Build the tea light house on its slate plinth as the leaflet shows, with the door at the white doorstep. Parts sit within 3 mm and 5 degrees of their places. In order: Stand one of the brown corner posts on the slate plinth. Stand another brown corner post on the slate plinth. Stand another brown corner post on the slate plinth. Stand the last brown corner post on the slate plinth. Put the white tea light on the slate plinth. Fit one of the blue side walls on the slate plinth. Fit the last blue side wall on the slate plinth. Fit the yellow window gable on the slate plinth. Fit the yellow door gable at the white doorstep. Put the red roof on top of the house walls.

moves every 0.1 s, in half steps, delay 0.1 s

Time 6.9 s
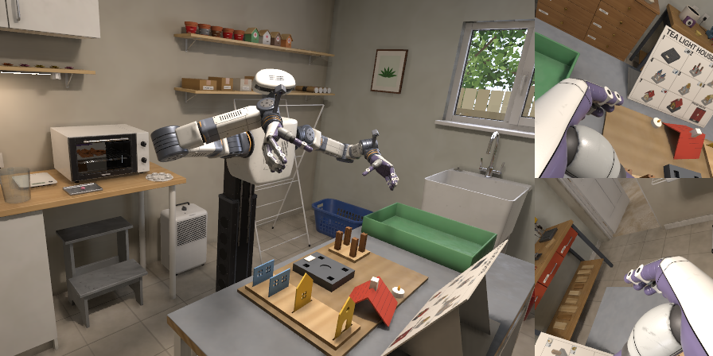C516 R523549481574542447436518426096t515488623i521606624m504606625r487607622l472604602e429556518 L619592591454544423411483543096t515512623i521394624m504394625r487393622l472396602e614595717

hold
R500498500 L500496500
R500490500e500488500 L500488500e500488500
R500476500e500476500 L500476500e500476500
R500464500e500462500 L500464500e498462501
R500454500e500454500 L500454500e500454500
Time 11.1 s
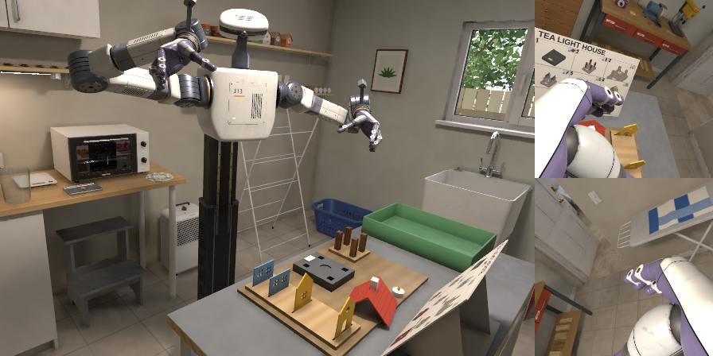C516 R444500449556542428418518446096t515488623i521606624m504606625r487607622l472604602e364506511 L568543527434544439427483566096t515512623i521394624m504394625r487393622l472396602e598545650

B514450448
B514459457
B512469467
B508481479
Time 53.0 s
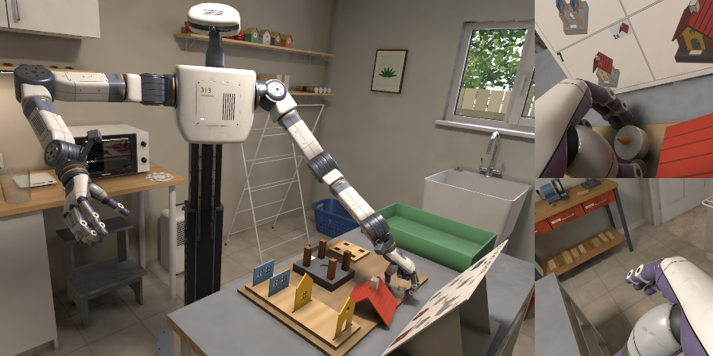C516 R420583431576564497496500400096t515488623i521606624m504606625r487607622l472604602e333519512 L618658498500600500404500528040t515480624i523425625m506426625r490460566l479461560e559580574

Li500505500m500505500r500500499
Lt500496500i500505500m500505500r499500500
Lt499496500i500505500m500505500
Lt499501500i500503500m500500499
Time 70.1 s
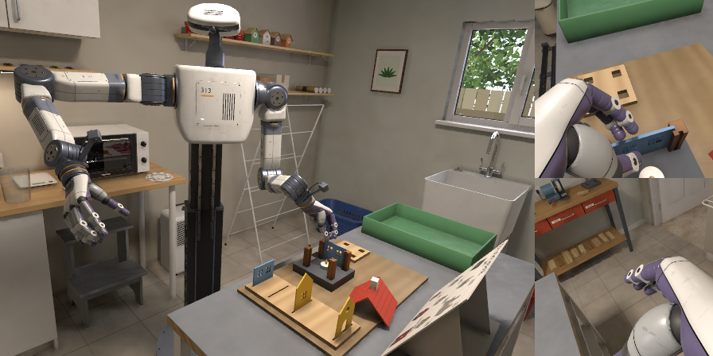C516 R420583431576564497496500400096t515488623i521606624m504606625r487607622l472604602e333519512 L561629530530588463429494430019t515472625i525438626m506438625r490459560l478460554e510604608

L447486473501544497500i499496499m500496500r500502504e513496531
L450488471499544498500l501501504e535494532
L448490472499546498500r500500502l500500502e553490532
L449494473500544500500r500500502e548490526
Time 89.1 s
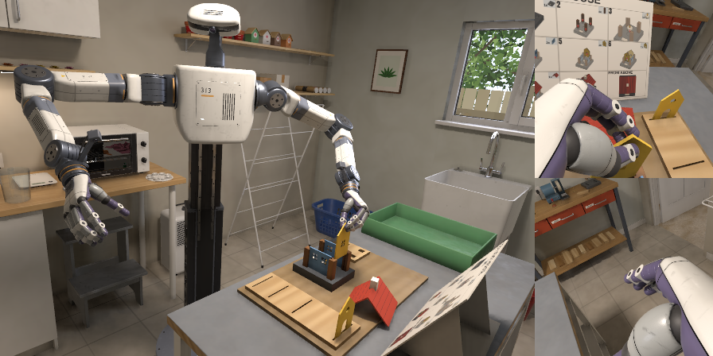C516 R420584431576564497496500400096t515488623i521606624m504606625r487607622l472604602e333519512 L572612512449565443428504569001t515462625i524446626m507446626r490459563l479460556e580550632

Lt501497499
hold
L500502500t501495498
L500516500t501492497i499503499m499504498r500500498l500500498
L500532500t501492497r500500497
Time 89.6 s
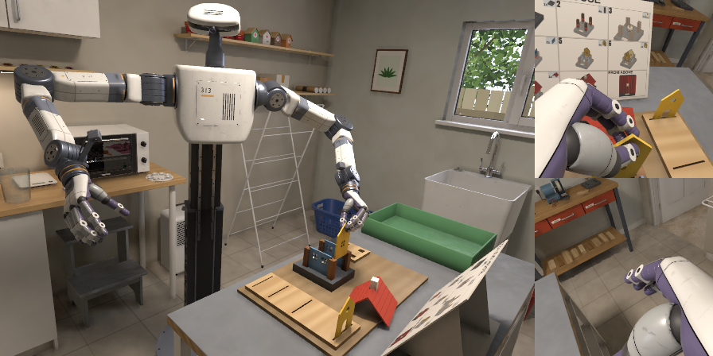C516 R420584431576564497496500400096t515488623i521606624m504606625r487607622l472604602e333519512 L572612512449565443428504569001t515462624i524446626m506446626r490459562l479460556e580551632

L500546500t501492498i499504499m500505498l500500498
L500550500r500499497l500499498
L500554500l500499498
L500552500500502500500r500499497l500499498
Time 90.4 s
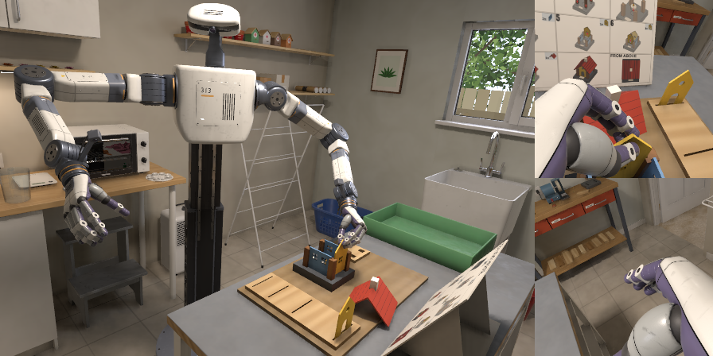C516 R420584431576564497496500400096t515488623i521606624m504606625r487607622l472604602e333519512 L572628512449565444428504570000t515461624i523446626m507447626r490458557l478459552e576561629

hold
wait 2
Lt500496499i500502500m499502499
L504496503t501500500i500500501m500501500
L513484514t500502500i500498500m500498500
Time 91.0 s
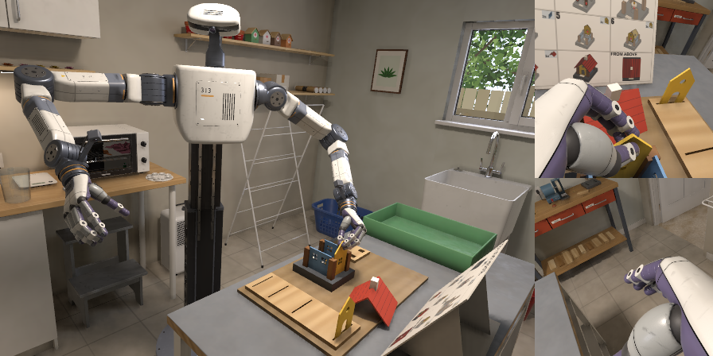C516 R420584431576564497496500400096t515488623i521606624m504606625r487607622l472604602e333519512 L572628512449565444428504570001t515462625i524446626m506446626r490458557l478459552e576561629

L521468516t500504500i500493501m500496500
L515450490501500502500t500509500i500490499m500488500r500501502l500500502
L504438449t500504500i500497499m500495500r500500504l501502503
L491438409501500502500t500508500i500492499m500491500r500501503l500501503
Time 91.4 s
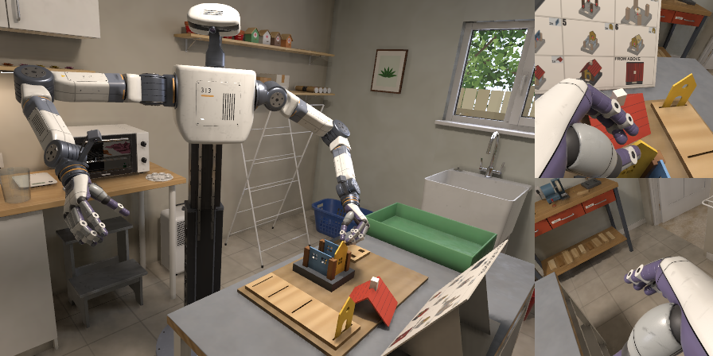C516 R420583432576564497496500400096t515488623i521606624m504606625r487607622l472604602e333519512 L574622513448565444428503570015t516469625i523438626m507438626r490459558l478459553e580554628

L484450390503500501500r500501506l501502503
L476468378504502503500l501502503
L477482375t500503500i500497500m500497500r500500504l501501503
L477494374t500505500i500496500m500495500
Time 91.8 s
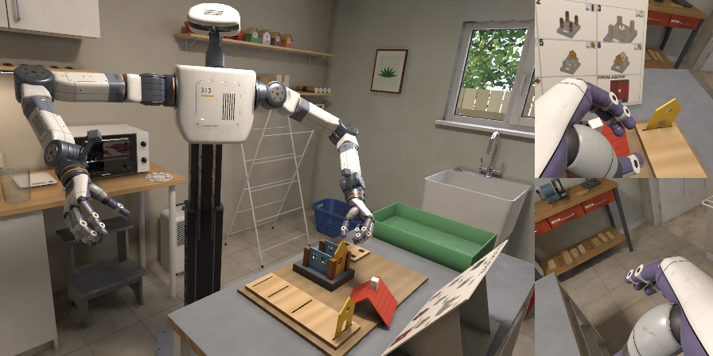C516 R420584431576565497496500400096t515488623i521606624m504606625r487607622l472604602e333519512 L572614493447565445429501570027t515474625i524432626m507432626r490460564l479462557e584554610

L477502375501500502500r500500501l500500501
L477516375l500500501
L479530379504500503500
L477548384r500500501e461514370
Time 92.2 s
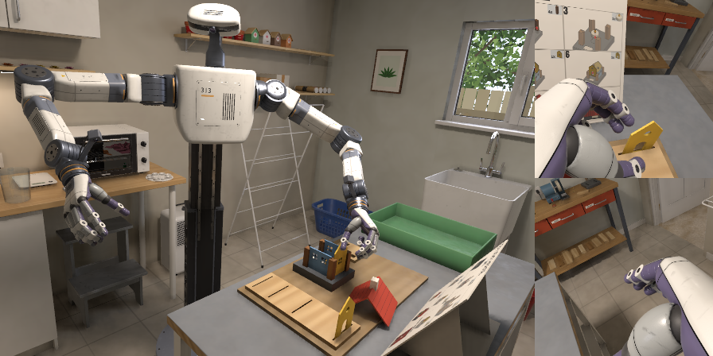C516 R420583431576565497496500400096t515488623i521606624m504606625r487607622l472604602e333519512 L568615469446564446429500570036t515479625i524428626m507427626r490460565l479461559e580559588

L481558392503500501500
L483562410
L489552432501498502500
L495532462
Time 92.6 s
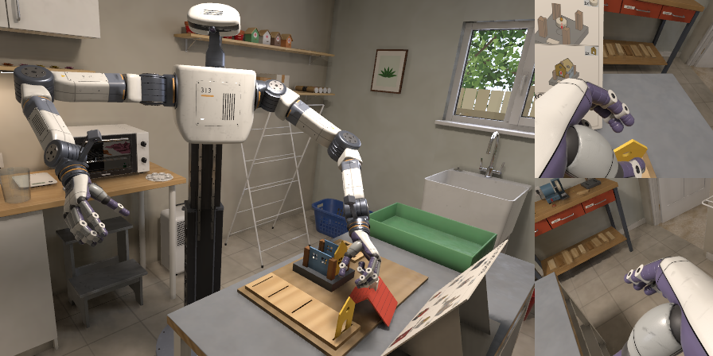C516 R420584431576565497496500400096t515488623i521606624m504606625r487607622l472604602e333519512 L564625450445564447429498571036t515479625i524428626m507427626r490460566l479461559e572558565

L500514482
hold
hold
hold
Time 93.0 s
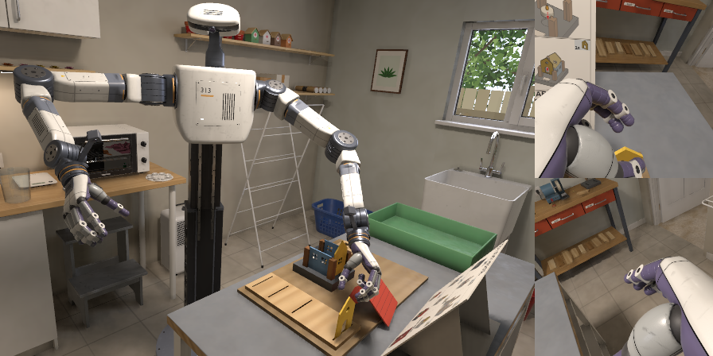C516 R420584431576564497496500400096t515488623i521606624m504606625r487607622l472604602e333519512 L564628447445564447429497570036t515479625i524428626m507427626r490460566l479461559e570557561

hold
hold
hold
hold
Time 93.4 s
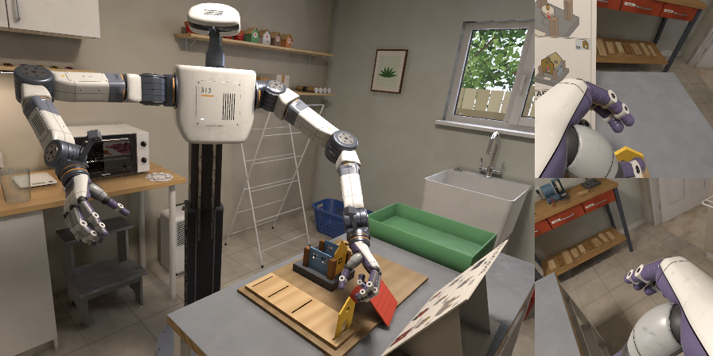C516 R420584431576564497496500400096t515488623i521606624m504606625r487607622l472604602e333519512 L564628447445564447429497570036t515479625i524428626m507427626r490460566l479461559e570557561

hold
L500518500
L500534500t500493500i500507500m500506500
L500542500t500489500
L502534499t500495500i500507500m500506500
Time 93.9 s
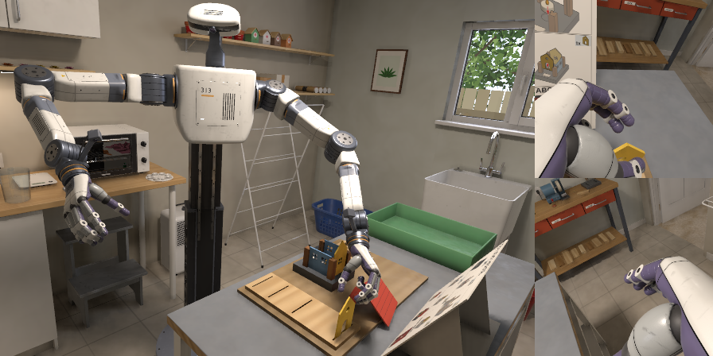C516 R420583431576564497496500400096t515488623i521606624m504606625r487607622l472604602e333519512 L563632447445564447429497570029t515475625i524432626m507431626r490460566l479461559e568558558

L500520500t500495500i500505500m500506500
Lt500498499i500503499m500503499r500500499
Lt500496499i500503499m500502499r500500498l500499499
Lt500499499i500502499m500502499r499500500l500499500
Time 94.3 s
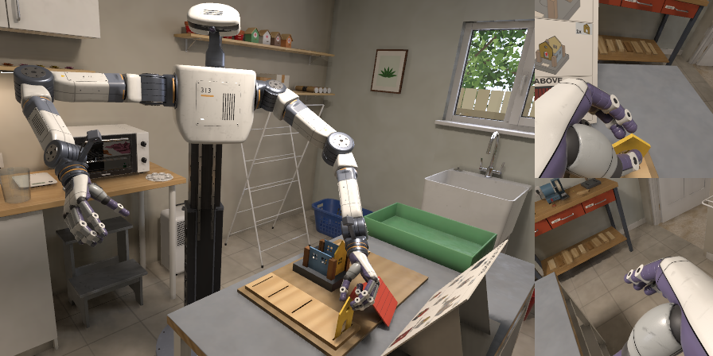C516 R420584431576564497496500400096t515488623i521606624m504606625r487607622l472604602e333519512 L564635447445564447429497570016t516469624i524438625m507437625r490460566l479461559e567558557

Lt500498500i500502500m500502500r500500499l500500499
Li500504500m500504500r500500501l500500501
Lt499498501m500504501
Lt499497500i500504500m500505500
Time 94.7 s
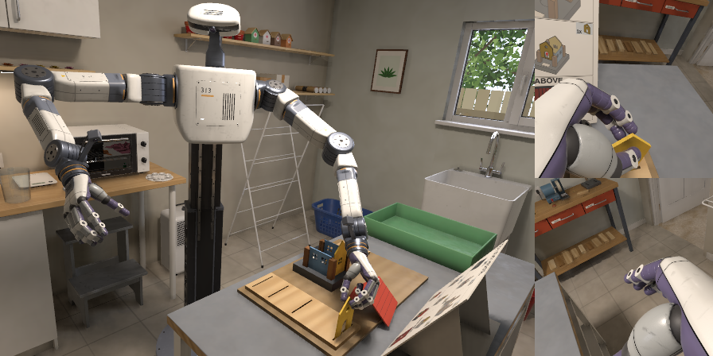C516 R420584431576564497496500400096t515488623i521606624m504606625r487607622l472604602e333519512 L564635447445564447429497570010t516467624i524442625m507440625r490460565l478461559e567558557

Lt500496500i500504500m500505500
Lt500495500i500504500m500506500
Li500504500m500505500
Lt500499500i500501500m500501500
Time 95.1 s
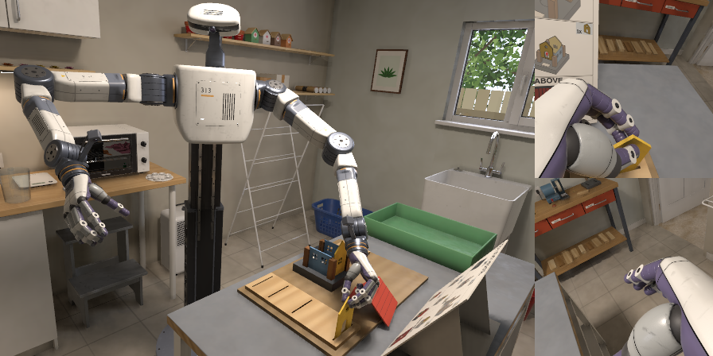C516 R420583431576564497496500400096t515488623i521606624m504606625r487607622l472604602e333519512 L564635447445564447429497570002t515463625i524446625m507446626r490460566l478461559e567558557

Lt500497499m499501499r500500499l501500499
Lr500500498l501500498
Lt500495499i499503500m500503499r500500497
Li499503499l500500498
hold
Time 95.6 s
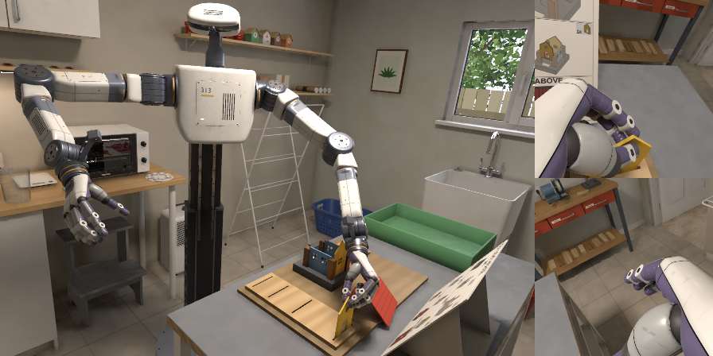C516 R420584431576564497496500400096t515488623i521606624m504606625r487607622l472604602e333519512 L564635447445564447429497570001t515463625i524447626m506446626r490460564l479461557e567558557

hold
L500478500
L499454503
L498428514
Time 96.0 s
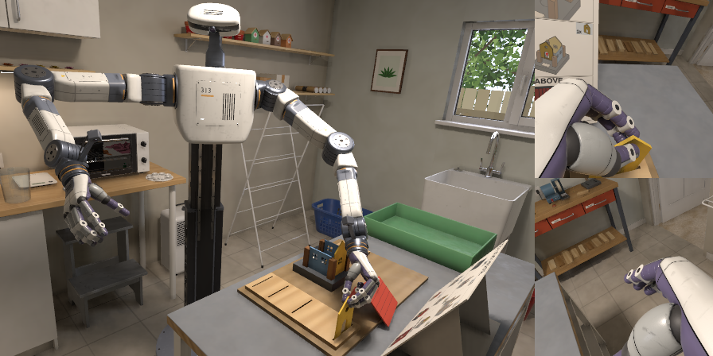C516 R420584431576564497496500400096t515488623i521606624m504606625r487607622l472604602e333519512 L563633447445564447429497570001t515463625i523447625m507447626r490460563l479461557e569558559

L495416531500502500500
L495404554e549502596
L495400571e552488602
L492408588497500499500e549482610
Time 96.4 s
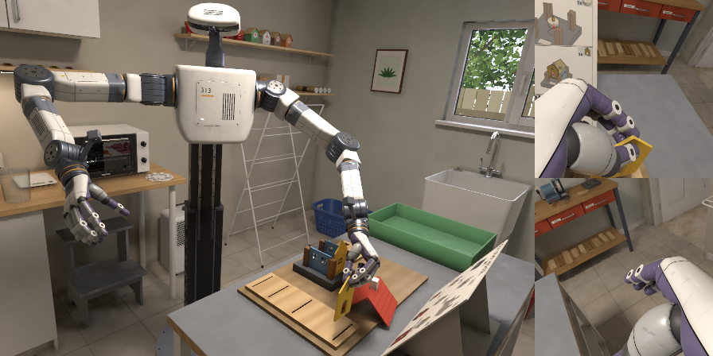C516 R420584431576564497496500400096t515488623i521606624m504606625r487607622l472604602e333519512 L563618453445565447429497570001t515463625i523447625m507447626r490460563l479461557e577559577

L488416599
L484436610
L483454617
L482478624
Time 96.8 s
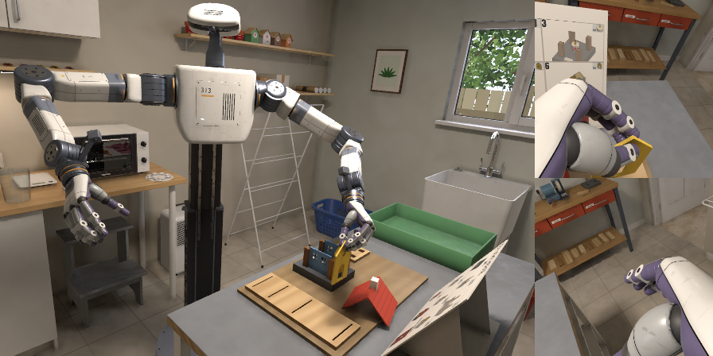C516 R420584431576564497496500400096t515488623i521606624m504606625r487607622l472604602e333519512 L561603472446565446429499570001t515463625i523447625m507447626r490460563l479461557e584555598

L484492628
L485502630498502501500
L484504628e506442604
L484506614
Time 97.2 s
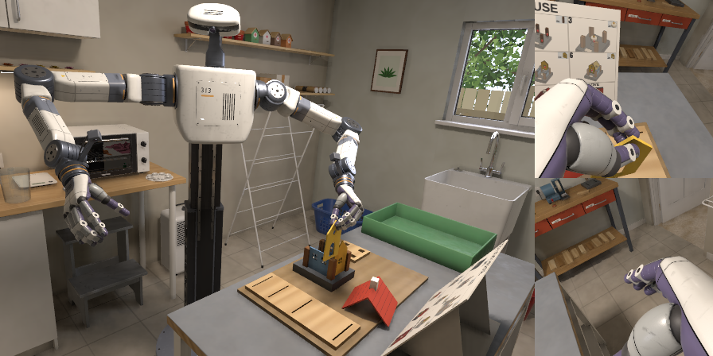C516 R420584431576564497496500400096t515488623i521606624m504606625r487607622l472604602e333519512 L558601495446564446429500570001t515463625i523447625m507447626r490460563l479461557e585547619

L487506593
L489510579500500500500
L492512571
L493512563
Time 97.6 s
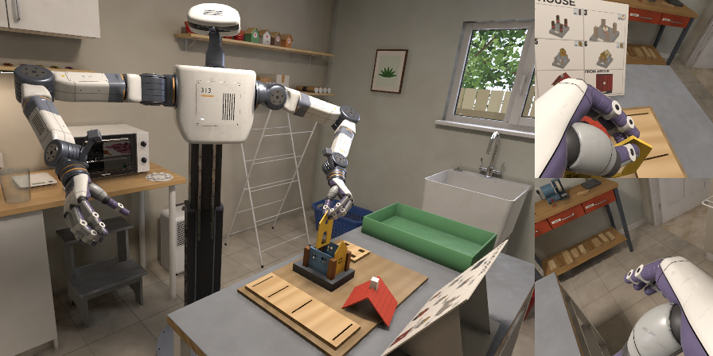C516 R420583431576564497496500400096t515488623i521606624m504606625r487607622l472604602e333519512 L556601513446564445429500570001t515463625i523447625m507447626r490460563l479461557e585538630

L493512559
L493512554t501495499i500501500r500499499
L493514554
L495524549
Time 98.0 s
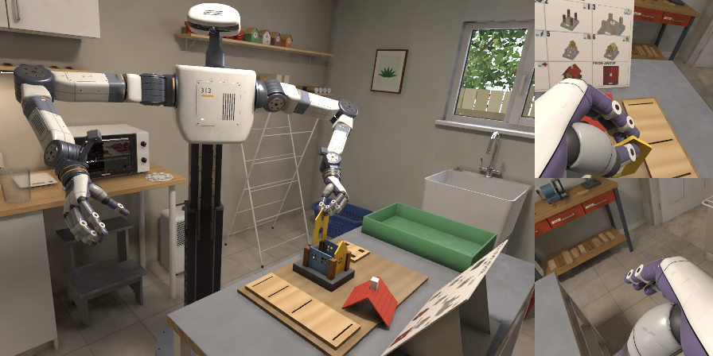C516 R420584431576564497496500400096t515488623i521606624m504606625r487607622l472604602e333519512 L554603524446564445429500570001t515462625i524446626m507447626r490459562l479461556e583534637

L497534544
L498530528
hold
hold
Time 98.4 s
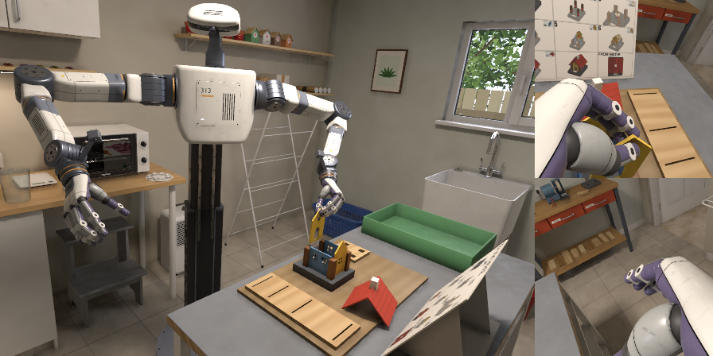C516 R420583431576564497496500400096t515488623i521606624m504606625r487607622l472604602e333519512 L554608531446564445429500570001t515462625i524446626m507447626r490459562l479461556e578538644

hold
hold
hold
hold
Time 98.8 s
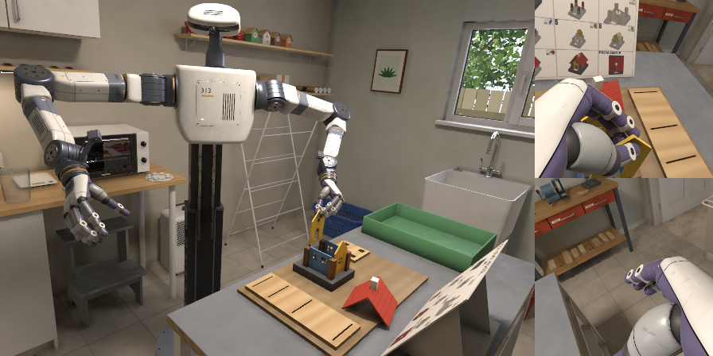C516 R420584431576564497496500400096t515488623i521606624m504606625r487607622l472604602e333519512 L554609531446564445429500570001t515462625i524446626m507447626r490459562l479461556e578538644

L501498502
hold
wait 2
L500500500497500499500
L502502499495500498500e484524517
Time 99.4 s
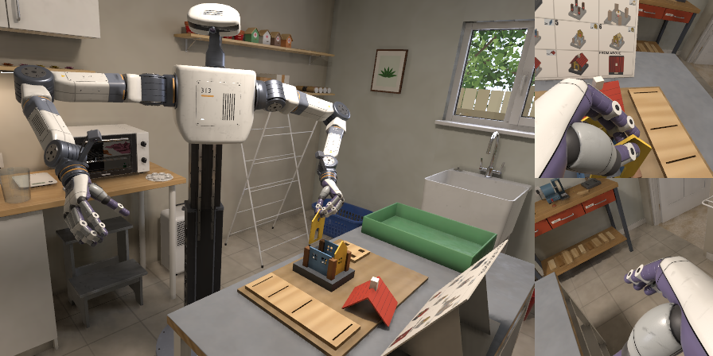C516 R420584431576564497496500400096t515488623i521606624m504606625r487607622l472604602e333519512 L554608531446564445429500570001t515462625i524446626m507447626r490459562l479461556e578538644

L502502499494502496500e478530519
L502502499
L500502500
L500506500499500498500
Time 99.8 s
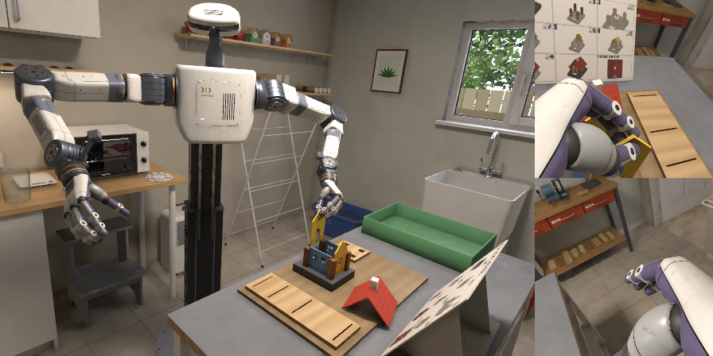C516 R420583431576564497496500400096t515488623i521606624m504606625r487607622l472604602e333519512 L554609531447563444430503571001t515462625i524446626m507447626r490459562l479461556e575542647

L500508500
L500510500
L500510500
L500510500
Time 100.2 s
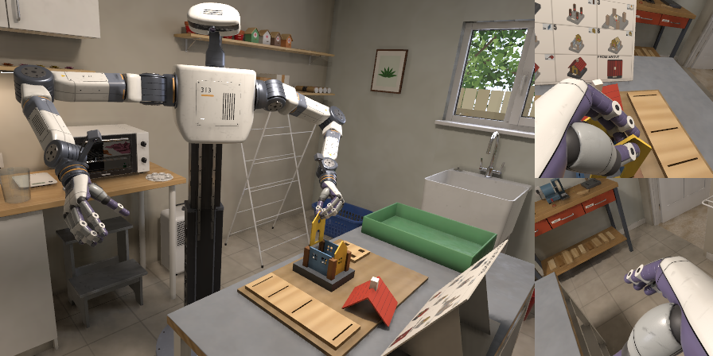C516 R420584431576564497496500400096t515488623i521606624m504606625r487607622l472604602e333519512 L554610531447564444430504571001t515462625i524446626m507447626r490459562l479461556e574544647

L500508500
hold
hold
hold
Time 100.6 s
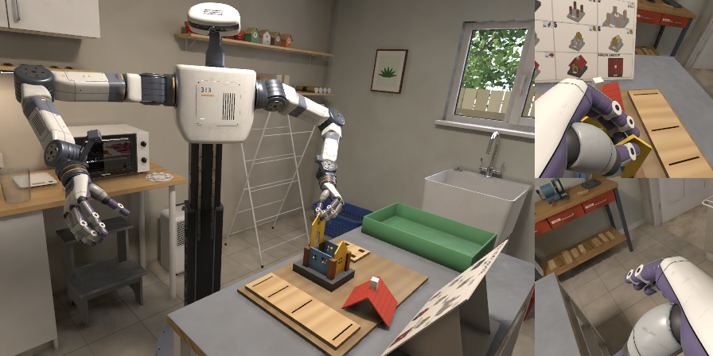C516 R420584431576564497496500400096t515488623i521606624m504606625r487607622l472604602e333519512 L554612531447564444429504571001t515462625i524446626m507447626r490459562l479461556e574545647

L500516500
L500532500t500492497i499505498m499505498l500499499
L500546500t501490496m499505497r500500497l500499498
L502552499t501489496i499506498m499506497l501499498
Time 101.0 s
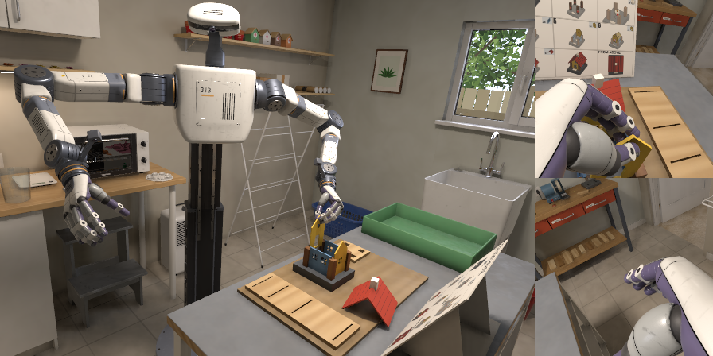C516 R420584431576564497496500400096t515488623i521606624m504606625r487607622l472604602e333519512 L554616531447564444430504571000t515462625i524447626m506447626r490459561l478460555e572550647

L500554500r500500497l501499498
L500552500r500499497l500499498
L498542501
L500530500r499499498l500500498
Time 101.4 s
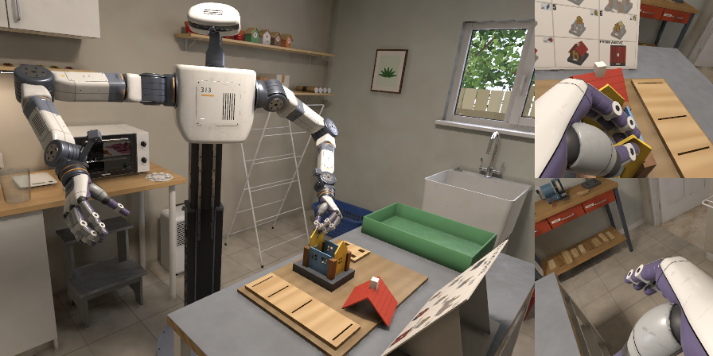C516 R420584431576564497496500400096t515488623i521606624m504606625r487607622l472604602e333519512 L554626531447563444430504571000t515462624i524447626m506447626r490458558l479459553e567559647

L500514500
hold
hold
L500500500502498499500
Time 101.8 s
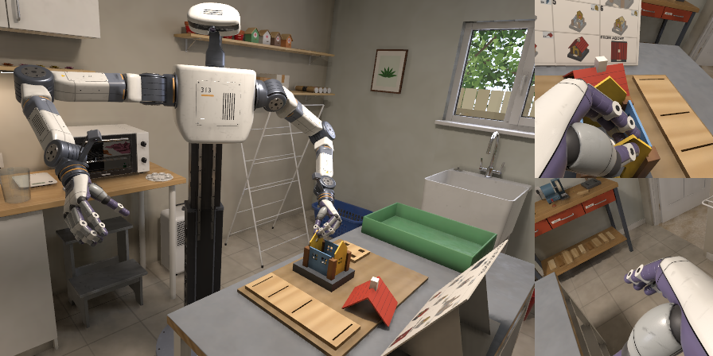C516 R420584431576564497496500400096t515488623i521606624m504606625r487607622l472604602e333519512 L554628531447564444429504571000t515462624i524447626m506447626r490458557l478459551e566560647

L500502500
L500502500500496500500
hold
hold
